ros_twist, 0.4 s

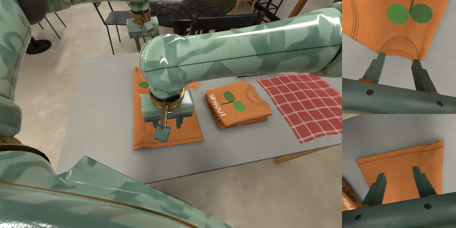R 336 104 114, 0 1 -100, -53 85 1, 50. L 628 327 114, 1 -1 -100, -54 84 -1, 50. Base. Camera 176 27 455, 49 21 -84, 39 -92 0

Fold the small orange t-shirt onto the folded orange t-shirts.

right_twist: {linear: {x: 0.000, y: 0.000, z: 0.000}, angular: {x: 0.00, y: 0.00, z: 0.00}}
right_gripper: {position: 0.050}
left_twist: {linear: {x: 0.001, y: -0.001, z: 0.000}, angular: {x: 0.00, y: 0.00, z: 0.00}}
left_gripper: {position: 0.050}
cmd_vel: {linear: {x: 0.062, y: -0.117}, angular: {z: -0.066}}
